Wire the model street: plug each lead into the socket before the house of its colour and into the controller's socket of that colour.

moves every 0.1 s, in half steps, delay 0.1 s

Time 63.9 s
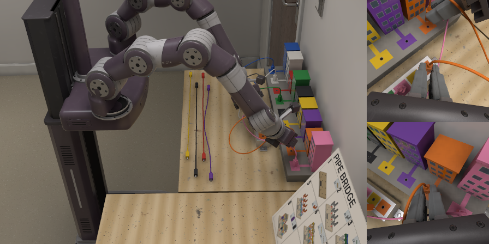C537 R576745536552575541562500421011e501650527 L554744560540576449421501439011e493645611

R496510500 L502514500
R498510500 L500510500
R498510500 L496510502
R498508502 L498510502
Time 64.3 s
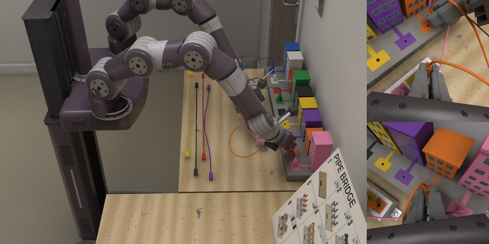C537 R575748535552575540562499421011e502652526 L555747559540576449421500439011e495648610

R498512502 L498514502
R500518502 L498518502
R500524502 L498526500
R500530502 L498530500
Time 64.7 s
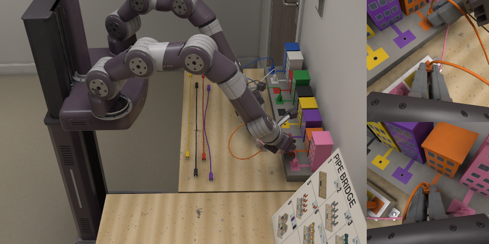C537 R575751535553575540562499422011e503654526 L554750559541575448421500439011e495651610

R500526502 L498524500
L498522502
R500510500 L498510502
R498498500 L498500502
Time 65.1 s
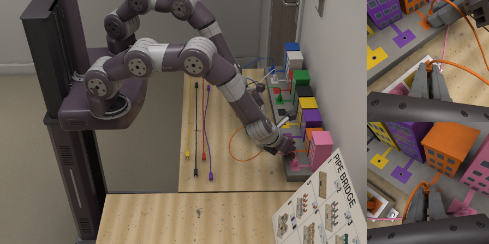C537 R575752535554574541562498421011e503656526 L555751559542574447421501438011e496653610

R498496500 L496496502
L496498502
R498502500 L496502502
R498506500 L498508502
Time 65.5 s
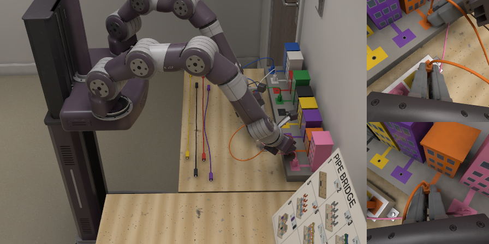C537 R575752535552575540562499422011e503654526 L555751559540576449421500439011e495652610

hold
hold
R498504500 L498504502
R498500500498500502510 L498502502502500502510
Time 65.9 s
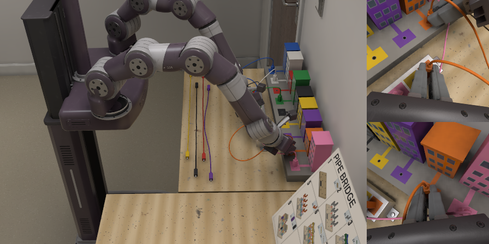C537 R575752535553575540562499422011e503655526 L555751559541575448421500439011e495652610

R498500500498500502507 L498500502502500502507
hold
hold
R496494502 L494496504
